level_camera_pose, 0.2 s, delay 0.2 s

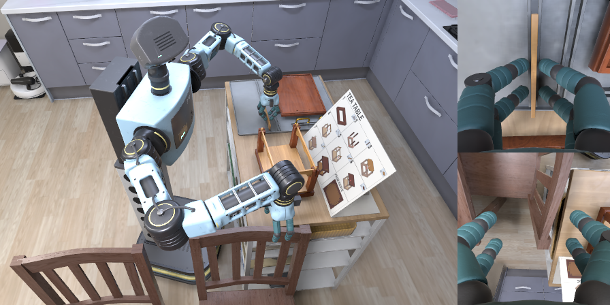R 139 855 473, 0 100 0, -16 0 99, 79, tips 19 -48 131, 19 47 131, -19 48 131, -19 -48 132. L 180 1032 1138, 0 100 0, 99 0 11, 9, tips 18 13 131, 19 -13 131, -19 -14 131, -19 14 131. Base. Camera 1076, 0 75 66, 100 0 0
R535714368500600500484500599079t500500500i500500500m500500500r500500500 L545758535500600500599500511009t500500500i500500500m500500500r500500500 B500500500

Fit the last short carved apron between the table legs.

R535714368500600500484500599080 L545759535501600500599499511000t500495500i500506500m500507500r500494500
